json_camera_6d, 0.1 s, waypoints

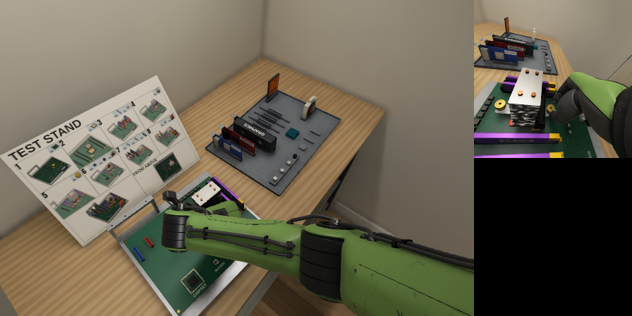R -41 162 734, -10 39 92, 90 -35 25, 2, tips 8 35 124, 16 60 125, 6 45 70, -10 41 63. Base. Camera 730, 0 -63 -78
{"arm": {"position": [-0.041, 0.162, 0.734], "rotation": [-0.416, -0.854, 0.313, 0.903, -0.349, 0.250], "gripper": 0.002, "thumb": [0.008, 0.035, 0.124], "index": [0.016, 0.060, 0.125], "middle": [0.006, 0.045, 0.070], "ring": [-0.010, 0.041, 0.063]}, "base": [0.000, 0.000, 0.000]}

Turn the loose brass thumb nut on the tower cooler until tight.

{"arm": {"position": [-0.042, 0.162, 0.734], "rotation": [-0.414, -0.855, 0.312, 0.904, -0.347, 0.251], "gripper": 0.008, "thumb": [0.016, 0.029, 0.124], "index": [0.015, 0.067, 0.125], "middle": [0.006, 0.045, 0.069], "ring": [-0.010, 0.041, 0.063]}, "base": [0.000, 0.000, 0.001]}
